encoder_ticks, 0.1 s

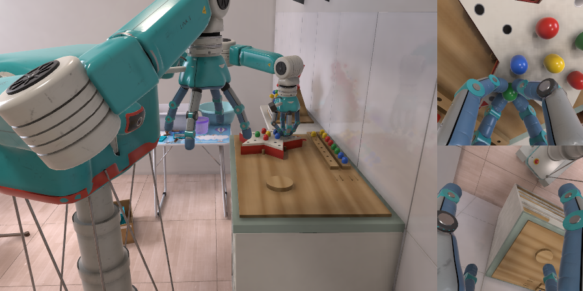R joints 87 46 -47 106 103 -113 -7, 394 -145 247, 0 0 -100, 1 100 0, 126, tips 0 -73 123, 72 0 123, 0 72 123, -72 0 123. L joints 61 79 -61 99 -89 85 -123, 452 422 61, 0 0 -100, -91 -41 0, 12, tips 0 12 123, 13 0 123, 0 -13 123, -13 0 123. Torso joints 484. Base. Camera 603 -685 436, -31 88 -36, 95 32 -2
3041,2569,1514,3257,3222,757,1963,126,0,-73,123,72,0,123,0,72,123,-72,0,123,2739,2949,1359,3172,1037,3017,650,12,0,12,123,13,0,123,0,-13,123,-13,0,123,484,0,0,2048

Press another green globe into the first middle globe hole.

3041,2568,1514,3256,3222,757,1963,126,0,-73,123,72,0,123,0,72,123,-72,0,123,2738,2950,1358,3171,1037,3016,648,0,0,11,122,11,0,122,0,-11,122,-11,0,122,484,0,0,2048
